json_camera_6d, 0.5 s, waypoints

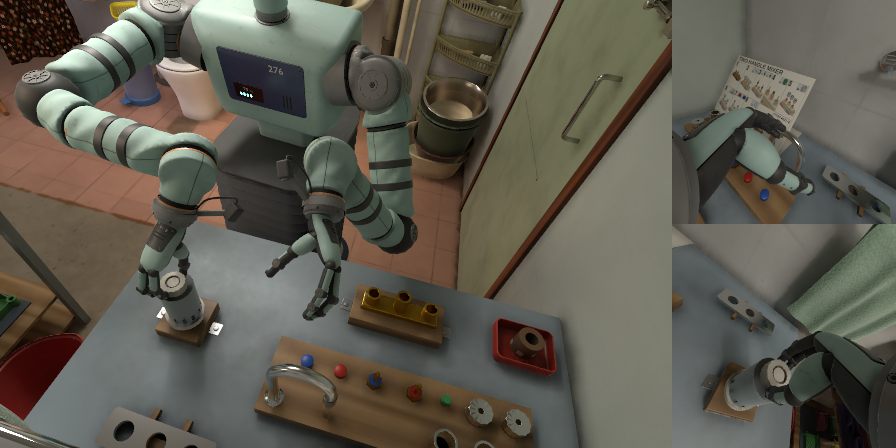R -267 95 621, -8 66 75, -53 61 -59, 32, tips 10 17 104, 19 62 105, 3 61 105. L -63 94 532, -65 76 2, -68 -59 44, 74, tips 12 4 105, 18 -82 105, 3 -83 105. Base. Camera 689, 9 -66 -75
{"right": {"position": [-0.267, 0.095, 0.621], "rotation": [0.847, 0.442, -0.295, -0.525, 0.610, -0.593], "gripper": 0.032, "thumb": [0.010, 0.017, 0.104], "index": [0.019, 0.062, 0.105], "middle": [0.003, 0.061, 0.105]}, "left": {"position": [-0.063, 0.094, 0.532], "rotation": [-0.349, -0.271, -0.897, -0.676, -0.591, 0.441], "gripper": 0.074, "thumb": [0.012, 0.004, 0.105], "index": [0.018, -0.082, 0.105], "middle": [0.003, -0.083, 0.105]}, "base": [0.000, 0.000, 0.000]}

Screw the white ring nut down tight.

{"right": {"position": [-0.268, 0.094, 0.621], "rotation": [0.702, 0.573, -0.423, -0.707, 0.486, -0.514], "gripper": 0.017, "thumb": [0.017, 0.037, 0.099], "index": [0.017, 0.048, 0.102], "middle": [0.004, 0.054, 0.103]}, "left": {"position": [-0.063, 0.094, 0.532], "rotation": [-0.349, -0.271, -0.897, -0.675, -0.591, 0.442], "gripper": 0.074, "thumb": [0.012, 0.004, 0.105], "index": [0.018, -0.082, 0.105], "middle": [0.003, -0.083, 0.105]}, "base": [0.000, 0.000, 0.000]}
